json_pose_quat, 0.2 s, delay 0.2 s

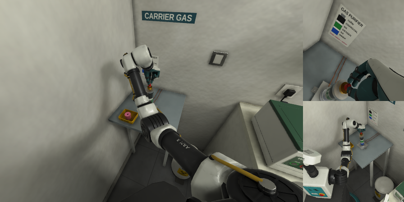R 625 -282 245, 0 0 -100, 65 -76 0, 6, tips 15 35 124, 24 56 126, 7 55 126, -10 40 66, -22 39 59. Base. Head -25 40. Camera 84 -38 618, 67 -32 -67, -42 -91 1
{"arm": {"position": [0.625, -0.282, 0.245], "rotation": [0.000, -0.939, -0.344, 0.001], "gripper": 0.006, "thumb": [0.015, 0.035, 0.124], "index": [0.024, 0.056, 0.126], "middle": [0.007, 0.055, 0.126], "ring": [-0.010, 0.040, 0.066], "little": [-0.022, 0.039, 0.059]}, "base": [0.000, 0.000, 0.000], "head": [-0.433, 0.704]}

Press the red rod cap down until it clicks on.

{"arm": {"position": [0.625, -0.282, 0.234], "gripper": 0.000, "thumb": [0.015, 0.042, 0.124], "index": [0.024, 0.050, 0.126], "middle": [0.007, 0.051, 0.126], "little": [-0.021, 0.039, 0.059]}, "head": [-0.432, 0.704]}
